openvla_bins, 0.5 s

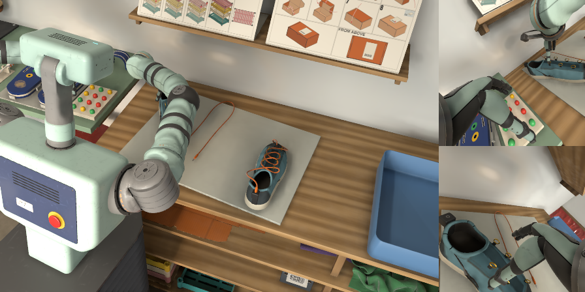R -173 -174 1578, -6 62 78, 98 -9 15, 81, tips 13 -11 103, 18 89 104, 4 90 105. L -461 -207 1489, 24 78 58, -47 62 -63, 81, tips 13 10 103, 18 -89 104, 3 -90 105. Base. Camera 1123, 5 -72 -70

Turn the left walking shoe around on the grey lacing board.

121 125 136 128 128 128 255 128 128 128 128 128 128 128 128 128 118 128 126 122 125 120 255 128 128 128 128 128 128 128 128 128 128 128 128
